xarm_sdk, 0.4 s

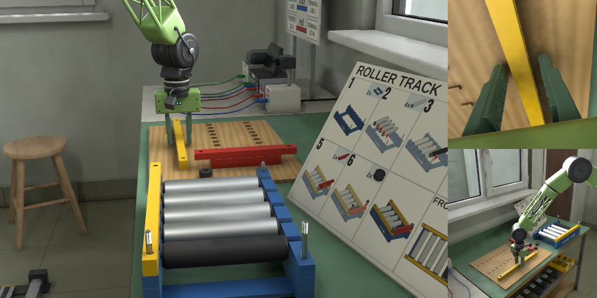R 952 227 16, 0 0 -100, -86 52 0, 38. Base. Camera 248 -837 434, 59 74 -32, 78 -63 -2
arm.set_servo_cartesian([951.6, 227.2, 16.5, -180.0, 0.1, -121.1])
arm.set_gripper_position(314)
base.move(0.0, 0.0, 0.0)

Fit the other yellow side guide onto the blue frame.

arm.set_servo_cartesian([951.6, 227.2, 16.1, -180.0, 0.1, -121.1])
arm.set_gripper_position(14)
